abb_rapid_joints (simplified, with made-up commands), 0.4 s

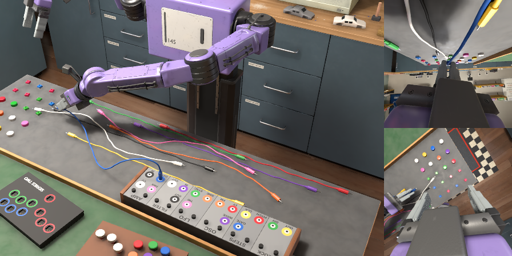R joints 65 117 139 126 66 103 -171, 354 -483 260, 39 -18 -90, -43 -90 0, 94. L joints 89 -10 76 63 107 35 -51, 471 -293 68, 5 -76 -65, 97 -10 20, 10. Torso joints 726. Base. Camera 1393 691 972, -70 -37 -62, -46 89 0
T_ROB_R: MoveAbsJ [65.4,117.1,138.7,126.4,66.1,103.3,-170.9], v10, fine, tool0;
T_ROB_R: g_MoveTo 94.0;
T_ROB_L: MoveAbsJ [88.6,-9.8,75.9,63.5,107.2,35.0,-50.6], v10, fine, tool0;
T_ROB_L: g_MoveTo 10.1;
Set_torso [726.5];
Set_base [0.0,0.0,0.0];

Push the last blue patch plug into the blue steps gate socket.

T_ROB_R: MoveAbsJ [65.4,117.0,138.8,126.3,66.1,103.4,-171.0], v10, fine, tool0;
T_ROB_L: MoveAbsJ [113.9,3.6,62.1,92.7,89.5,21.3,-16.8], v300, fine, tool0;
T_ROB_L: g_MoveTo 0.0;
Set_base [0.1,0.0,0.0];
